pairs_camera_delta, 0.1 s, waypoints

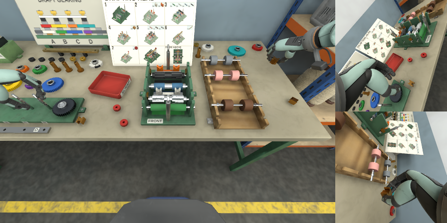R 409 -199 513, 30 22 93, -75 -54 37, 16, tips 13 24 104, 17 52 105, 3 53 106. L -347 -28 345, 0 57 82, -43 74 -51, 25, tips 12 -21 104, 18 -59 106, 3 -59 105. Base. Head 0 42. Camera 460, 0 -56 -83

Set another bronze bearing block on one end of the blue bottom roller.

R: position x=-111 y=+16 z=-9 rotation rx=-0.2 ry=-8.5 rz=-11.7 grip=-15 thumb thumb_x=+1 thumb_y=+12 thumb_z=-3 index index_x=+0 index_y=-8 index_z=-3 middle middle_x=+0 middle_y=-3 middle_z=-2 | L: position x=-1 y=+0 z=+1 rotation rx=+0.2 ry=+0.3 rz=+0.1 grip=+1 thumb thumb_x=+0 thumb_y=+0 thumb_z=+0 index index_x=+0 index_y=+0 index_z=+0 middle middle_x=+0 middle_y=+1 middle_z=+0 | head pan=-0.6 tilt=-1.0
